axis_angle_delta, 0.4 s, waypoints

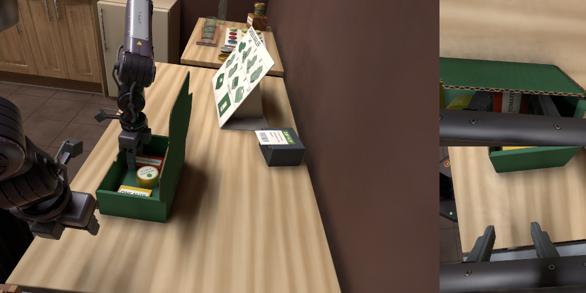R 411 -261 133, -1 36 -93, 100 2 0, 51. L 400 67 22, -1 0 -100, -1 100 0, 50. Base. Camera 664 -585 608, -3 80 -60, 99 11 11

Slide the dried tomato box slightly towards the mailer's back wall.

right position: 0.0 0.0 0.0; rotation: -0.98 0.11 -0.14 0.1
left position: 0.4 0.0 0.0; gripper: 5.5
base: 0.0 0.0 0.0
